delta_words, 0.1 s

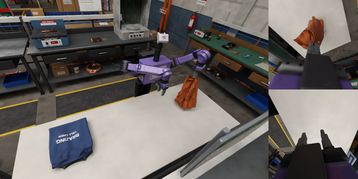R 296 777 839, 0 100 0, 45 0 -89, 50. L 603 664 954, 0 100 0, 32 0 95, 3. Base. Camera 1909, 5 67 74, 100 -7 0

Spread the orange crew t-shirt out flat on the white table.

R right 0 L left 12 up 45 away 10 tipaway 0 close 3
